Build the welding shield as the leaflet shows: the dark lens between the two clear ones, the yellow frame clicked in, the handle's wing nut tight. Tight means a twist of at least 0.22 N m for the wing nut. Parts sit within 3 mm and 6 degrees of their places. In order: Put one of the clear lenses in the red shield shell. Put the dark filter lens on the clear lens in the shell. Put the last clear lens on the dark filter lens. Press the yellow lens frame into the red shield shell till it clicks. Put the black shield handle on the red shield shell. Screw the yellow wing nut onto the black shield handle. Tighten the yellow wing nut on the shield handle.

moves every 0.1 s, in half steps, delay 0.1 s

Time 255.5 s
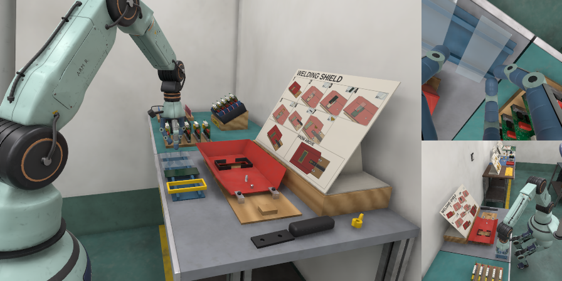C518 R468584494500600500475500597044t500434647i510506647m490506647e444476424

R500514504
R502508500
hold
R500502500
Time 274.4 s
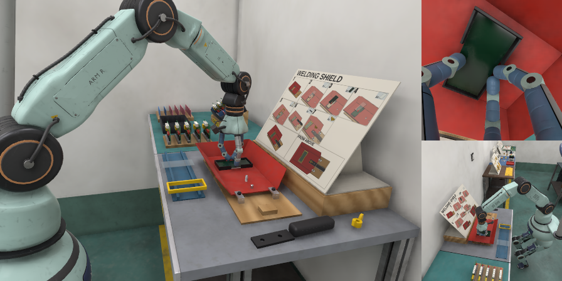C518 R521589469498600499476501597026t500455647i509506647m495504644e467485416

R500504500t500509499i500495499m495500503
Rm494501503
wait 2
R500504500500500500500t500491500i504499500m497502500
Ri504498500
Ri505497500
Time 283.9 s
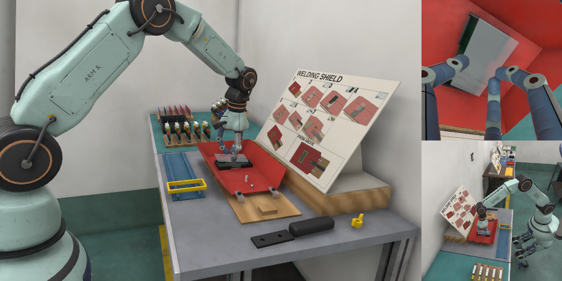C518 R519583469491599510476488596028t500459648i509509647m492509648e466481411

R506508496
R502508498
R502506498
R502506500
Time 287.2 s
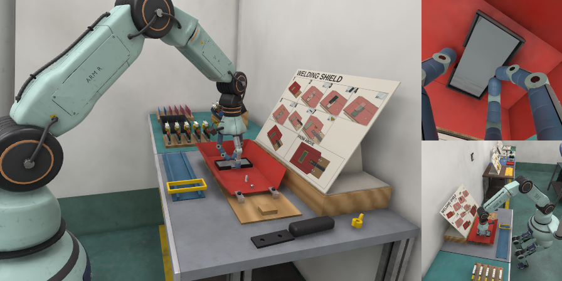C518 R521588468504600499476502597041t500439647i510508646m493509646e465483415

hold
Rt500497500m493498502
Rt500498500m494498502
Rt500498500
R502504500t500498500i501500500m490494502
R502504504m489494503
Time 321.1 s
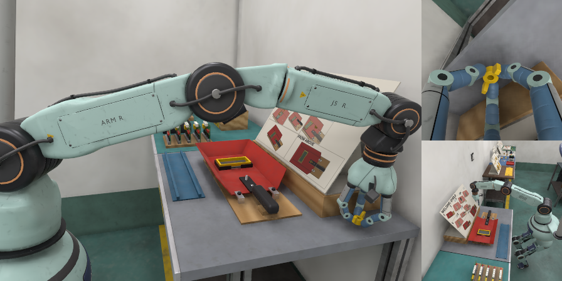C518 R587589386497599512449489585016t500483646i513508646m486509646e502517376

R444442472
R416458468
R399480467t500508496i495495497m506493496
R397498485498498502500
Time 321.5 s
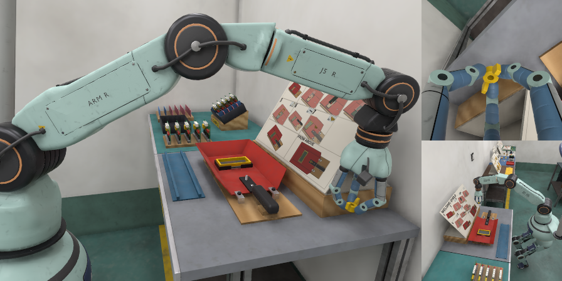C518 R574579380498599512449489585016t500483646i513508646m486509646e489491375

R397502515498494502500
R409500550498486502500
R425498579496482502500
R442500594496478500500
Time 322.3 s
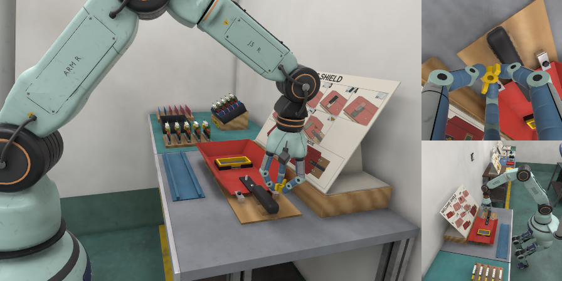C518 R542579407497600508430492571016t500483646i513507645m486509646e469474389

R453500603498478500500
R458502595500482500500
R467504574500488498500
R477506552500492500500
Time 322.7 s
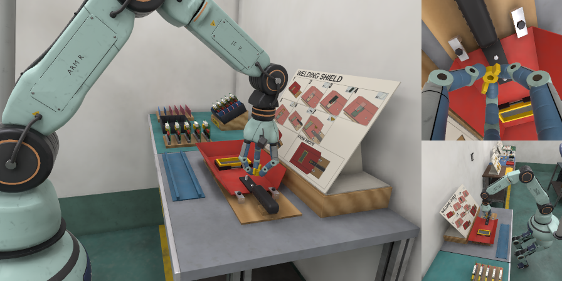C518 R532580429496600505421494561016t500483646i513507646m486508646e466473396

R482508535
R489510521
R495510508
R498508504i497496498m505491496
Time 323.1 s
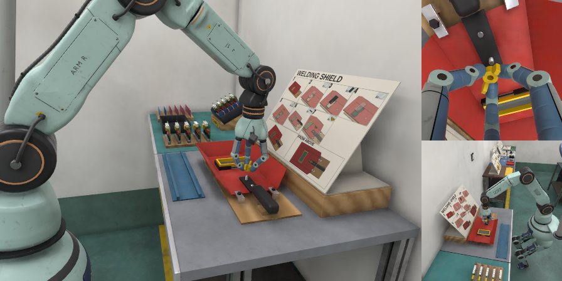C518 R529582436496600505419494558016t500483646i513507646m486508646e466474398

hold
R500502500
hold
hold
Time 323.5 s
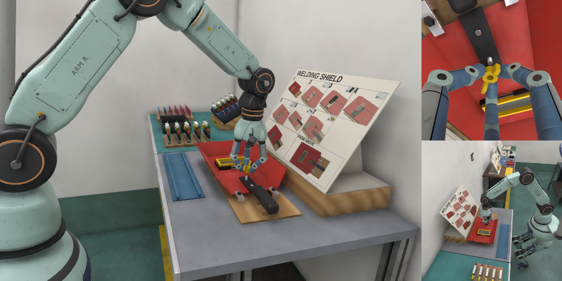C518 R528583436496600505419494558016t500482646i513507645m486508646e466474398

hold
R497506492499500492500i498496499
R495512486499500486500
R495510490
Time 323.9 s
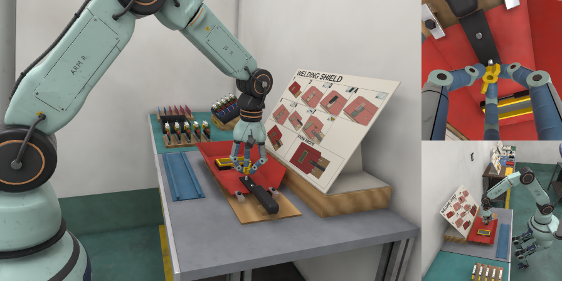C518 R528584434501600505419498558016t500482646i513507646m486508646e464473398

R498508498
R502506500
R502504502
R500504500
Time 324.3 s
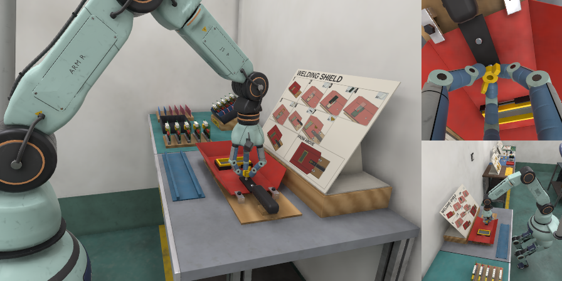C518 R528585434502600504419499559016t500482646i513507646m486508646e464473398

hold
R500504498
R502504498
R500506500
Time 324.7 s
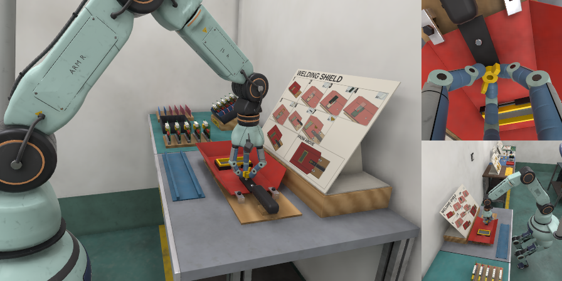C518 R528586434502600504419499559016t500482646i513507646m486508646e465473398

R500508502500502500500
R500506502500506500500
R500504502500516498500
R500504502500540498500
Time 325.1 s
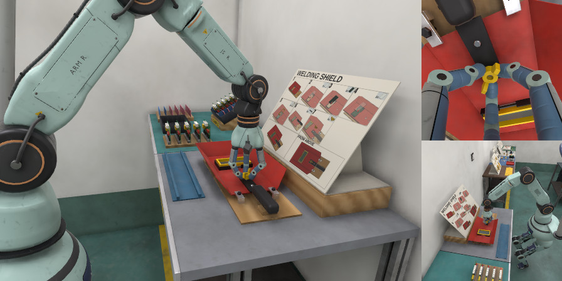C518 R528587434503600504423499563016t500482646i514506646m487508646e465473398

R500504502500566500500
R500504502500582502500
R500504502500590500500
R502504502500592500500
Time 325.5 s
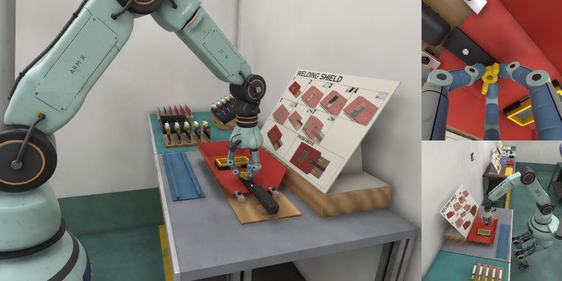C518 R528587434505600502470500595016t500482646i514506646m487508646e464473399

R502504502500592500500
R502504502500592500500
R500504500500592500500
R502504500500594500500
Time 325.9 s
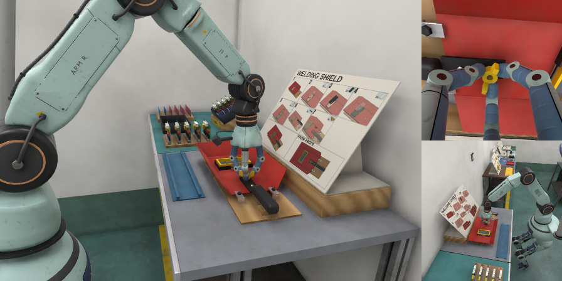C518 R529587435505600499537499593016t500482646i514506646m487508646e464474400

R502504500500588500500
R500504500500554500500
R500504500
hold
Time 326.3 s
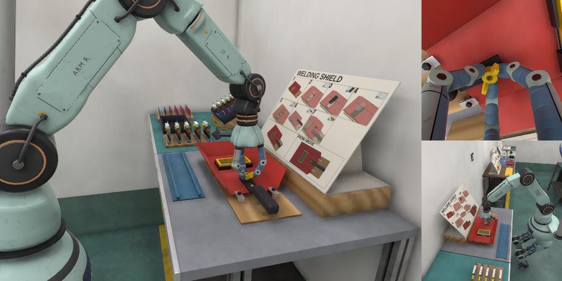C518 R529587434504600496572499570016t500482646i514506646m487508646e465474400

hold
R500500500t500505498i498499499m502496498
R500492500t500499500i499500500m501500500
R502474496496500500500t500498500i502501500m498501500
R505456488492502499500t500496500i504502500m496502500
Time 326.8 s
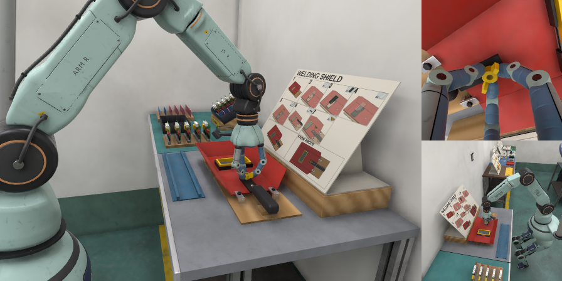C518 R529585434504600495572500570018t500481646i514507646m486510646e464474400

R519456463486502499500t500490500i511506500m489505500
R538462441482500499500t500478500i521513500m477511500
R544482433480500499500t500469500i528518500m471516500
R536504437480500499500t500463500i533520500m467519500
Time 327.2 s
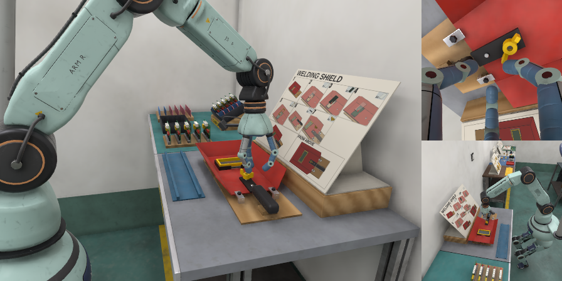C518 R536577423505599484572508569059t500461647i532517647m468519647e465473398

R519524463488500499500t500461500i535521500m466520500
R507534485t500469500i529517500m471516500
R505526482t500481499i521512499m481511499
R504512468t500493500i509505499
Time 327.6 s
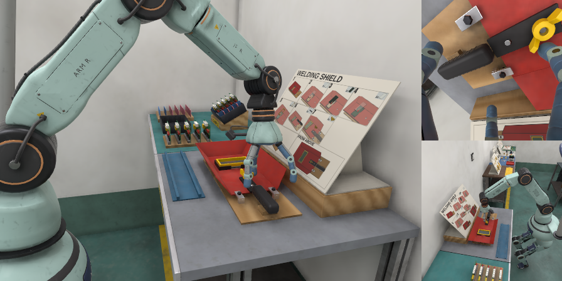C518 R539583416505597478572511568142t500420647i569540647m431540647e469476398

R491502463t500498500
R480498469
R469498480
R461498493i498497501
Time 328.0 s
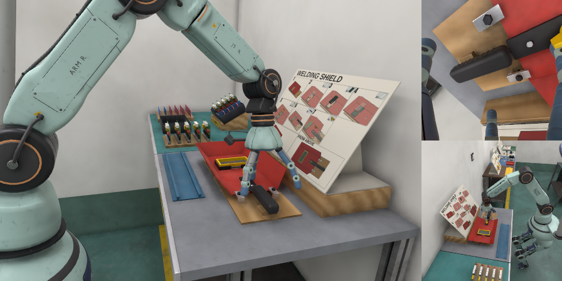C518 R535583410506597478572511568142t500418647i572544646m429541646e466473395

R461500509i498495501
R466500524
R480500535i504497500
R493500541i505499499
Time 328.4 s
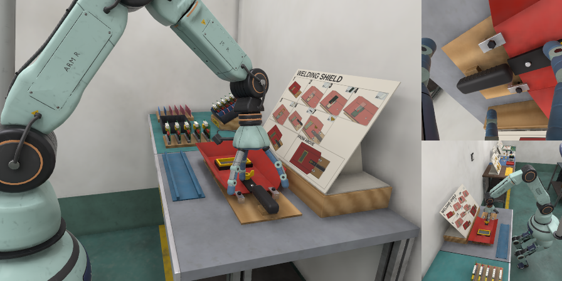C518 R528583414506597478572511568142t500418647i567538648m429541646e462471396

R511502537i506501499
R524500530i505503498
R535500516i504504498
R540502503
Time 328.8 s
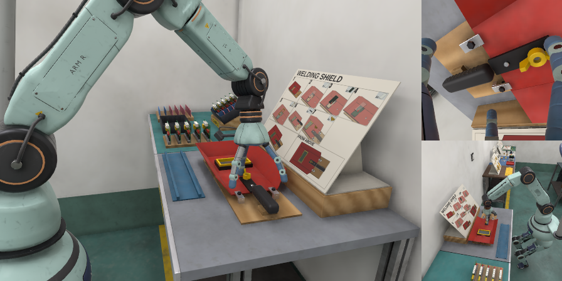C518 R533583420505597478572512569142t500418647i572537647m429541646e465474399

R537502487i502505498
R530502474i500504499
R516500465i497503500
R501498460i495503501
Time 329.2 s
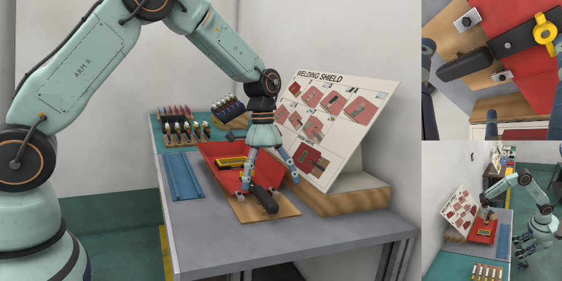C518 R539583415505598478572511569142t500418647i578542644m429541646e469476398

R484498465i492501502
R470500472i492499503
R461500485i493496504
R458500499i495495503
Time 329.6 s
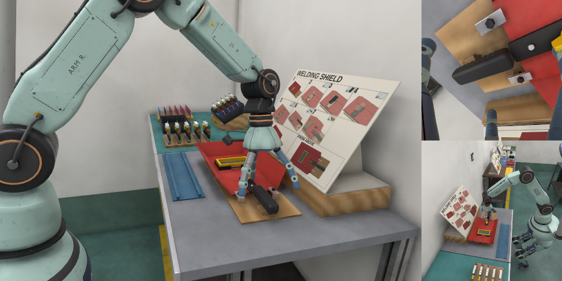C518 R534583410506598479573511568142t500418647i570547645m429541646e465472395

R463500517
R472500530i500497501
R489498537i503498500
R503498538i506498499
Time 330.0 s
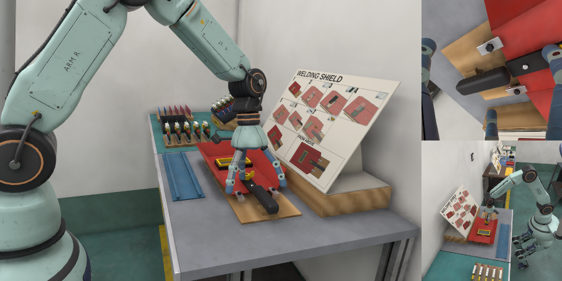C518 R528583415506597478572511568142t500418647i563541649m429541646e462471396

R519500537i508499498
R532502530i509501497
R539504511i508504496
R540502495
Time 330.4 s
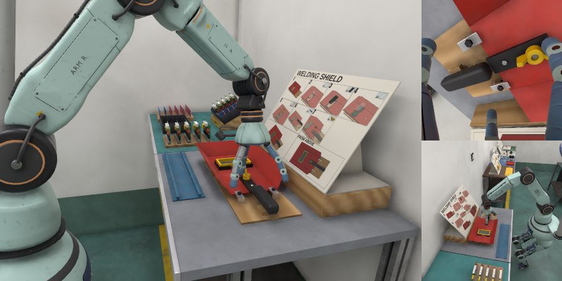C518 R534583420505597478572512569142t500418647i572536647m429541646e466475399

R533500480i503505497
R522500468
R507500461i498503501
R493500458i495502502
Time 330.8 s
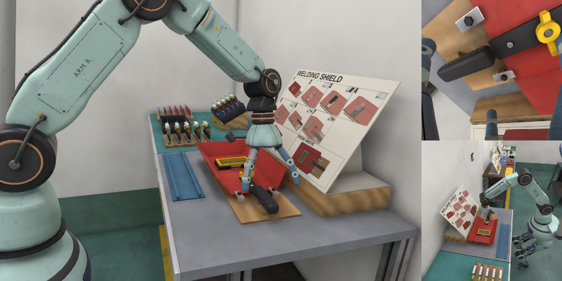C518 R538583415505597478572511569142t500418647i579544642m429541646e468475397

R478500465i492499504
R466500474i490494506
R459502493i491493505
R457502509i495491504
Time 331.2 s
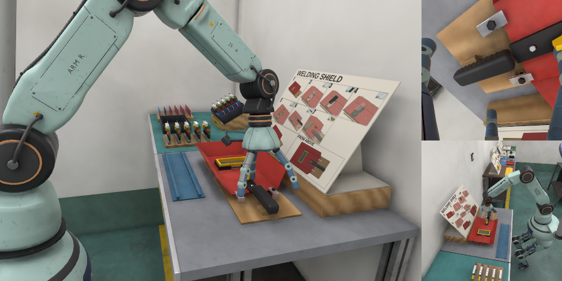C518 R533583410506598479573510568142t500417647i568547646m429541646e464472394

R466502524i498493502
R478500534
R495500538i505496499
R513500537i508497498
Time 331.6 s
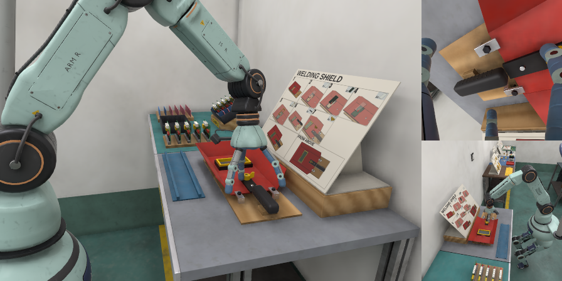C518 R528583416506597478572511568142t500418647i563538650m429541646e462471397

R528500528i509500497
R537500517i509503497
R540500501i507505497
R539500487i505505497
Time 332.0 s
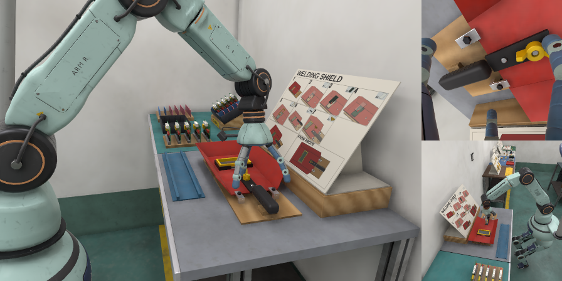C518 R535583420505597478572512569142t500418647i574535647m429541646e467475399

R528500474i502505498
R516500465i499504500
R499500462i495503502
R485498463i491501503
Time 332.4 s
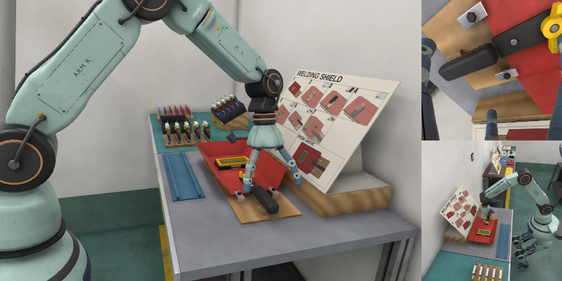C518 R539583413505598479572511568142t500418647i581544642m429541646e468475397

R472498472i489498505
R461498483i490495505
R458500501i492494504
R461500517
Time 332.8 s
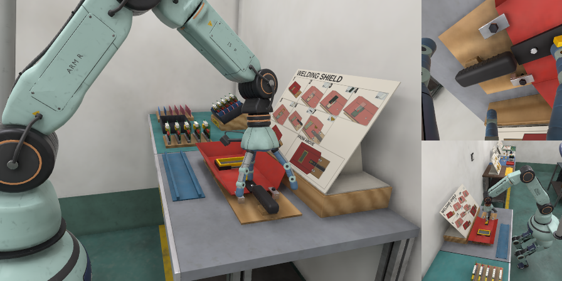C518 R532583410506598479573511568142t500418647i567545647m429541646e464471394

R472500530i499496501
R487500539i503498500
R505502542i506499499
R514502535i509501497
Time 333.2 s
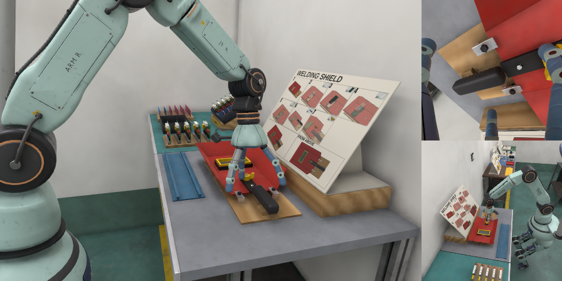C518 R529583417505597478572511568142t500418647i563536650m429541646e463472397

R507502514i510504496
R493496492i508506496
R491476487i507505497
R493462492i501502499
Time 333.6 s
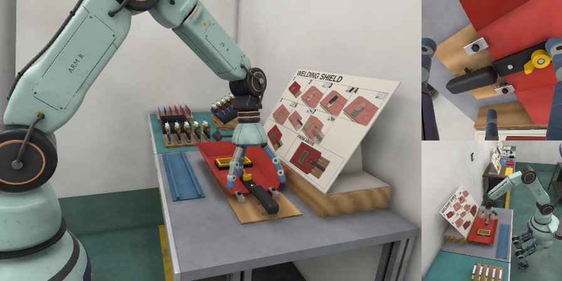C518 R529581418506597478572511569142t500418647i573540646m429541646e462471397

R498472498i499501500
Ri497500501
hold
hold
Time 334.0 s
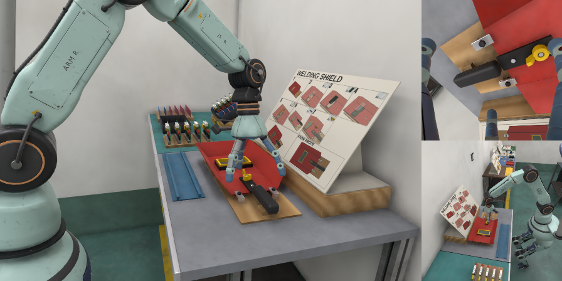C518 R528577417506597478572511568142t500418647i571541646m429541646e460470396

R501502514504466502500t500506499i494497500m506497500
R500506526508430503500t500512500i489494500m511494500
R498504530508418505500i490494500m511494500
R498502530509418507500t500510500i491494500m510494500
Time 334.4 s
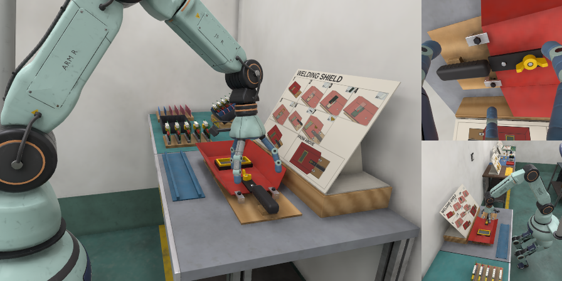C518 R528578422510598486538509592127t500428647i562536647m438536647e459468395

R502502532509416509500t500507500i490494500m510494500
R502502530507416510500t500506500i490494500m510494500
R504504530505416510500t500505500i490495500m510494500
R504508530503416510500t500506500i490494500m510494500
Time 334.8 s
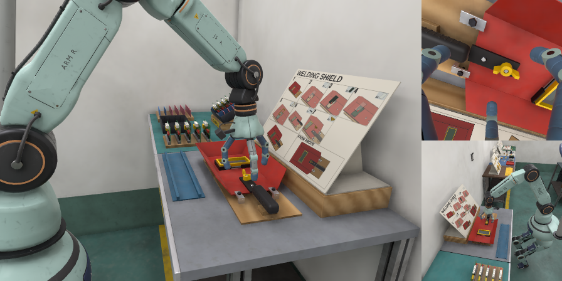C518 R529579429508600497475505597105t500436647i551529647m450529647e460469396

R504514526503418512500t500507500i490494500m510494500
R502520522501422512500t500508500i490494500m510494500
R501524512501440508500t500509500i490494500m510494500
R498528504498460504500t500509500i490494500m510494500
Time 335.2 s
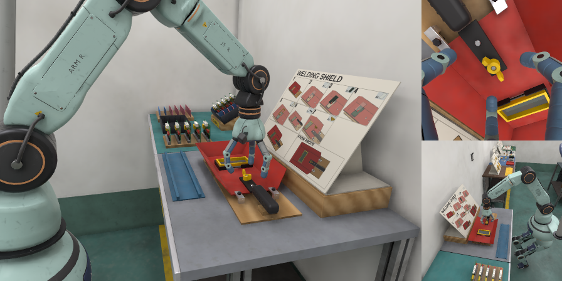C518 R529583434501600500427500569081t500445647i540523647m461523647e464473398

R498524500500480502500t500509500i489494500m510494500
R498518500t500509500i490494500m510494500
R498512500500500500500t500512500i495497500m505497500
R500508500t500512500i496498500m504498500
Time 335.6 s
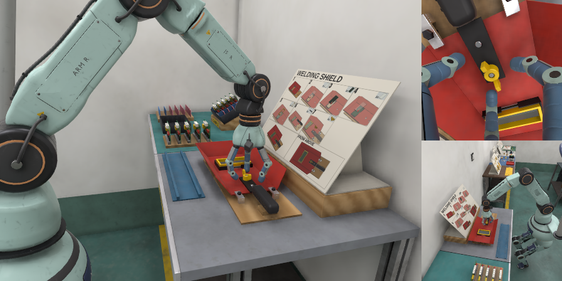C518 R528587434500600500421500562057t500456647i529516647m472516647e466475399

Rt500513500m502499500
Rt500504499i493496498m507496498
R500500500t500513495i482489492m518489492
Rt500502500i501500500m499500500
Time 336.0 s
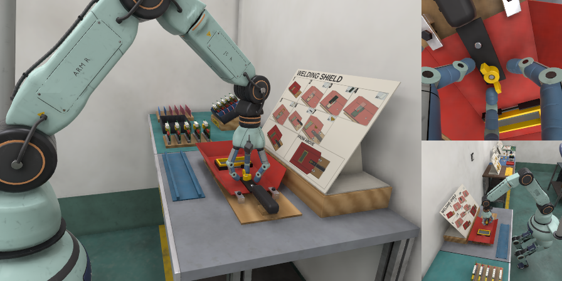C518 R529588434500600500421500562038t500468646i522512645m478512645e466475400

Rt500503501i499499502m501500502
Rt500500502i502502504m494504504
Rt500504500i498499501m497502501
Rt500505500i496498500m498501500
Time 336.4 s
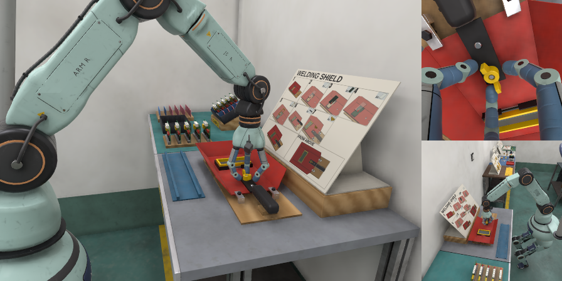C518 R529588434500600500421500562035t500472646i520512647m477513647e466475400

Rt500505500i495497500
Rt500504500
Rt500505500i496497500
Rt500504500i495497500
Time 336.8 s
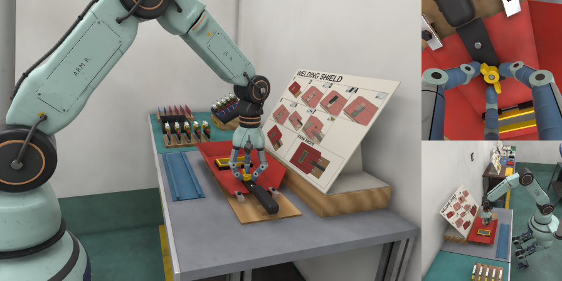C518 R529588434500600500421500562029t500478646i516509647m476514646e466475400

Rt500504500i495497500
Rt500505500i499500500
R500500500500506500500t500505500
R500500502500540500500t500506499
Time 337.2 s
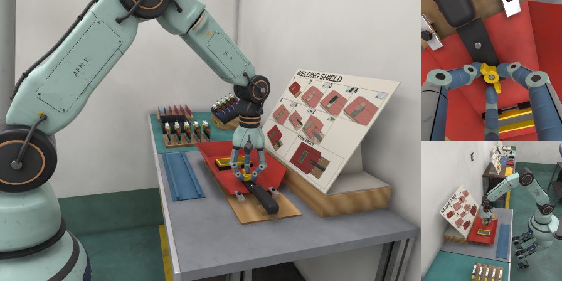C518 R529588434500600500422500563027t500481648i515509648m476514646e466475399

R500500502500576500500t500507499
R500500502500594500500t500507499
R500500500500596500500t500507499
R500502500500596500500t500508499
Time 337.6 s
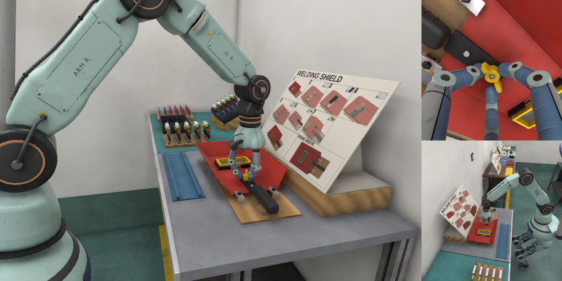C518 R529588434500600500476500597025t500484648i516509648m476514646e466475400

R500502502500596500500t500504498i497498498m501500500
R498502502500596500500t500515492i482489490m515491494
R498502504500596500500t500525484i469482478m529484484
R500502504500594500500t500533477i463478467m535480474
